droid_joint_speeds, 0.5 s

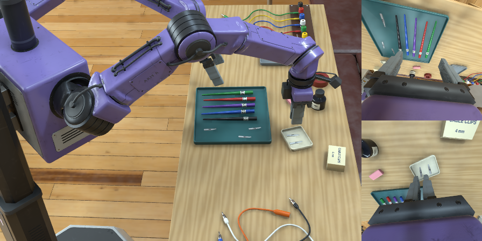R joints 131 22 -7 70 9 -71 -137, 575 -444 76, -2 1 -100, -63 -78 0, 13. L joints 117 -11 63 68 -44 -63 45, 529 -179 120, 26 -25 -93, 69 72 0, 94. Torso joints 712. Camera -335 -1138 1074, 45 60 -66, 77 -64 -6

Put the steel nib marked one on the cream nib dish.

[0.27, -0.04, -0.08, 0.26, -0.01, 0.00, 0.03, 0.00, 0.00, 0.00, 0.00, -0.01, 0.00, -0.01, 0.00, 0.00, -0.001]
